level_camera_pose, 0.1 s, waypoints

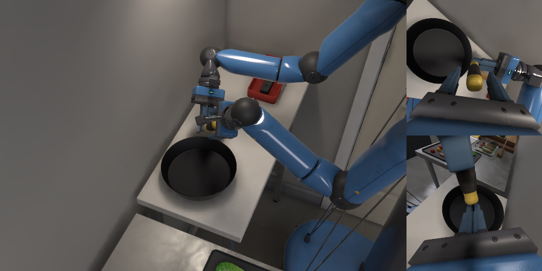R -15 1133 983, -10 55 -83, -94 -33 -10, 5. L 15 1062 930, -33 79 51, 8 -52 85, 60. Camera 1279, -1 77 64, 100 2 0
R496783496490555417406467490005 L504765483467579551508448585060

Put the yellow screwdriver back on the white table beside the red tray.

R498784500490557418408464486000 L506759478467579551508448585060
